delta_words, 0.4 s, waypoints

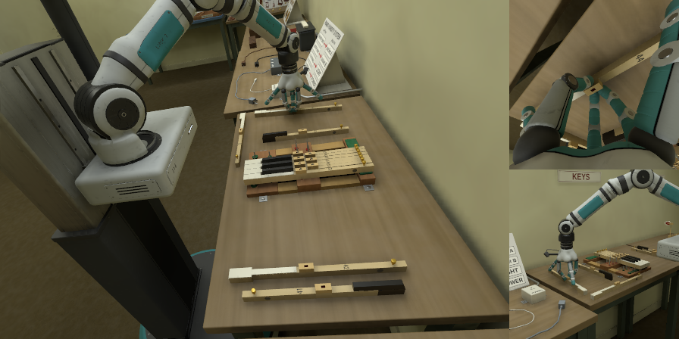R 73 506 1026, 0 100 0, -15 0 -99, 12, tips 0 -14 148, 113 -36 129, 8 12 147, -7 11 148, -112 -37 129. Base. Camera 537, -11 61 78, 98 17 0

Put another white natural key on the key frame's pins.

R up 5 close 7t500529477i494502505m485479481r516476480l506502505 B500500500
